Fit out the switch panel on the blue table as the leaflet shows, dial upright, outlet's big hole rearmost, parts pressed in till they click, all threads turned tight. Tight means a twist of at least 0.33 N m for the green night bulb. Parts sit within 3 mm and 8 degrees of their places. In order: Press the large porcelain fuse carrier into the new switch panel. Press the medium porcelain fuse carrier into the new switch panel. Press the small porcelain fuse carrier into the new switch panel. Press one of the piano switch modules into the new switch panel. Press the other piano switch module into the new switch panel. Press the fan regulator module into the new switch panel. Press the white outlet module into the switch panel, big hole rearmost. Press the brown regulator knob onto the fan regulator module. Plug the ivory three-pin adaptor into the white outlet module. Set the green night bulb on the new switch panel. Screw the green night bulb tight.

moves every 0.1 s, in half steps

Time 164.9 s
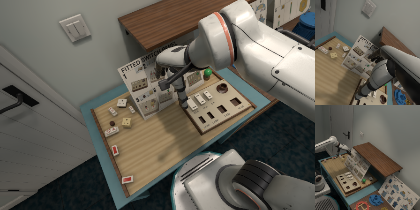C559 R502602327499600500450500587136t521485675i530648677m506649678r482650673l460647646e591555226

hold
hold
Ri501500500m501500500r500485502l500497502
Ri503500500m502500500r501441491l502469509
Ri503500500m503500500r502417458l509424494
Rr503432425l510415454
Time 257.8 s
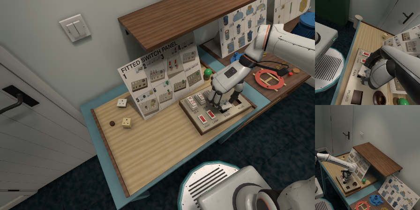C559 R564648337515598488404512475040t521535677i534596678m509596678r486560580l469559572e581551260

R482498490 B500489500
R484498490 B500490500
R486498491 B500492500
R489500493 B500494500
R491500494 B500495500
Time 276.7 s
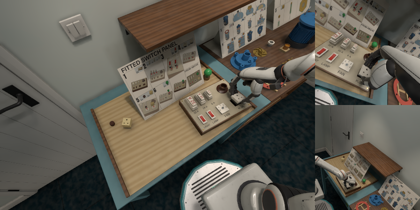C559 R585651347493599486455509589041t521535676i534598678m509598678r486561579l469559572e585547236

R504508501
hold
hold
hold
hold
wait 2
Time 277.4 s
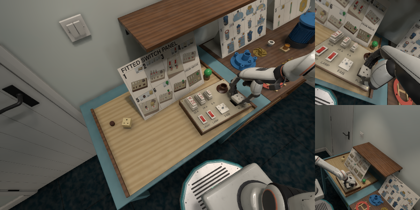C559 R586652347493599486455510589041t521535676i534598678m509598678r486561579l469559572e585547237

hold
R498500500
R496500499
hold
hold
R500500500500500502500
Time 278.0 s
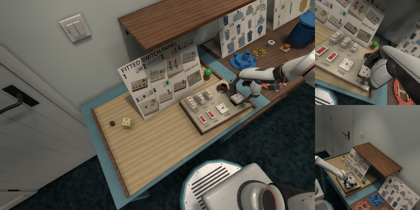C559 R585652347493599486455510589041t521535676i534598678m509598678r486561579l469559572e585547237

hold
R498504500500502500500
R497508497
R497510497
R500506500
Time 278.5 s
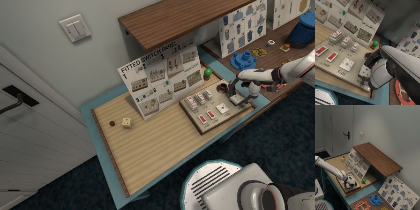C559 R585654347493599485455510589041t521535676i534598678m509598678r486561579l469559572e585547238

R503502507
R504500511502500499500t504533490
R503500507505500497500
R500500500509500498500
R497504495517500496500
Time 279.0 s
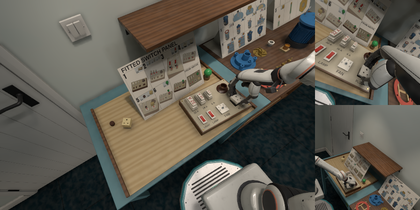C559 R585654348494599488456508589041t522534676i534597678m509597678r486561579l469559572e585547237

R494508490524500493500
R494508488522500495500
R496508491515500497500
R497506493
hold
